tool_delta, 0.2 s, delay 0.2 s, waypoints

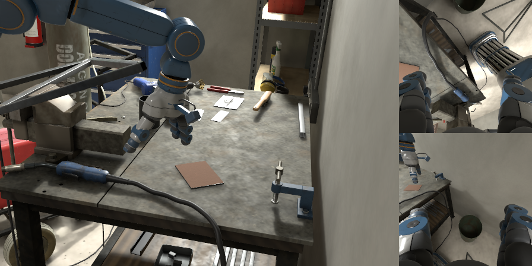R -273 272 442, 86 42 29, 32 1 -95, 115, tips 0 -72 116, 15 70 117, -15 70 117. L -66 379 818, -21 98 2, -68 -13 -72, 115, tips 0 72 116, 15 -71 117, -15 -71 117. Camera 624, 2 40 91, 100 -5 0

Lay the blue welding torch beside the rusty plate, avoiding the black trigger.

R500500499 L458521614501479482500
